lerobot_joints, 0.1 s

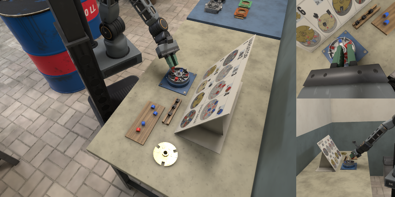R joints 65 3 133 80 -24 120, 179 -430 106, -7 -79 -61, -100 9 1, 13. Torso joints 346. Base. Camera -248 -947 706, 28 54 -79, 85 -53 -5
{"j1.pos": 64.9, "j2.pos": 3.2, "j3.pos": 133.3, "j4.pos": 79.7, "j5.pos": -23.9, "j6.pos": 120.5, "grip.pos": 14, "t1.pos": 346.4, "forward.pos": 0.0, "left.pos": 0.0, "turn_left.pos": 0.0}

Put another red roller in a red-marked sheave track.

{"j1.pos": 64.0, "j2.pos": 1.9, "j3.pos": 134.7, "j4.pos": 74.9, "j5.pos": -21.0, "j6.pos": 122.6, "grip.pos": 0, "t1.pos": 346.4, "forward.pos": 0.1, "left.pos": 0.0, "turn_left.pos": 0.0}
